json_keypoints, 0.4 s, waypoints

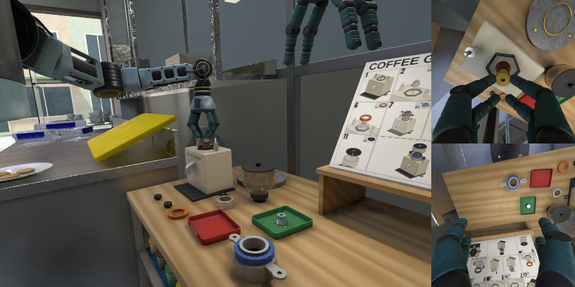R 564 -78 389, 0 0 -100, 0 100 0, 112, tips 19 -66 131, 19 66 131, -19 66 131, -19 -66 131. L 517 420 203, -6 -6 -100, 71 -70 0, 19, tips 18 17 131, 19 -18 131, -19 -12 129, -19 11 129. Base. Camera 256 -387 324, 35 92 -18, 93 -36 -6
{"right": {"points": [564.6, -77.7, 509.0, 564.3, -143.8, 389.2, 564.3, -12.1, 388.9], "thumb": [18.6, -65.8, 131.2], "index": [18.6, 65.7, 131.2], "middle": [-18.6, 65.7, 131.2], "ring": [-18.6, -65.7, 131.2]}, "left": {"points": [523.7, 426.7, 322.5, 530.5, 406.0, 202.9, 502.7, 433.4, 203.0], "thumb": [18.4, 17.3, 130.7], "index": [18.6, -17.9, 130.8], "middle": [-18.6, -12.3, 129.0], "ring": [-18.6, 11.2, 128.6]}, "base": [0.0, 0.0, 0.000]}

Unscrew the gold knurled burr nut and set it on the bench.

{"right": {"points": [564.6, -77.8, 509.1, 564.3, -143.8, 389.2, 564.3, -12.1, 389.0]}, "left": {"points": [530.8, 425.3, 323.4, 544.7, 417.9, 203.9, 522.2, 413.0, 203.8], "thumb": [18.4, 0.3, 123.7], "index": [18.6, 6.1, 119.8], "middle": [-18.6, 4.1, 120.8], "ring": [-18.6, -4.3, 121.2]}, "base": [-0.1, 0.0, 0.000]}
